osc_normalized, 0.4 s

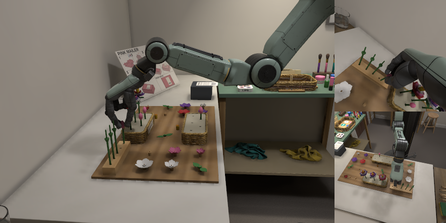R 547 528 907, 0 0 -100, 78 63 0, 7, tips 20 42 149, 31 67 150, 8 69 150, -14 50 73. Base. Camera -197 1060 1261, 67 -66 -34, -72 -70 -4

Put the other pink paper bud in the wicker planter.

[-0.223, -0.521, 0.111, -0.004, -0.003, -0.029, 1.00, 0.000, 0.000, 0.000, 0.000, 0.000, 0.000, 0.001, -0.008, -0.003, 0.000, 0.000, -0.011, 0.000, 0.000, 0.000]
